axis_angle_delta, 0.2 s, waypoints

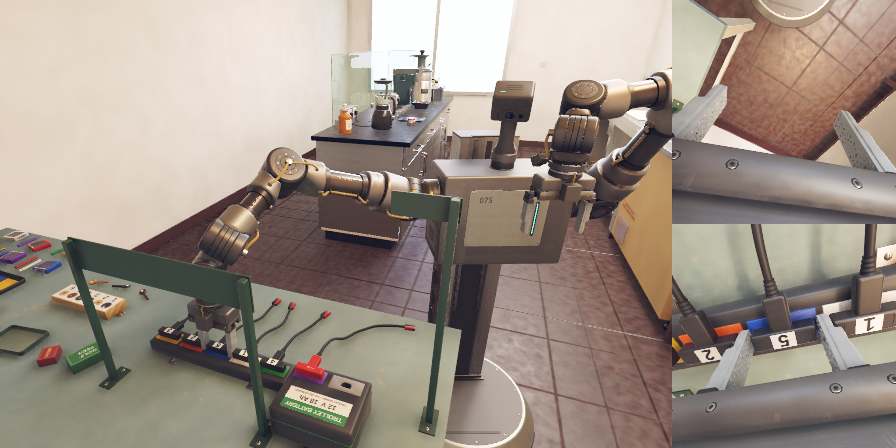R 400 -747 48, 5 -2 -100, 36 93 0, 64. L 316 21 313, 0 0 -100, 0 100 0, 110. Base. Camera 1105 -449 691, -91 -2 -42, -1 100 -2

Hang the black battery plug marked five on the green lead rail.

right position: 0.1 0.0 0.0; gripper: 4.8
left position: 0.0 0.0 0.0
base: 0.0 0.0 0.0
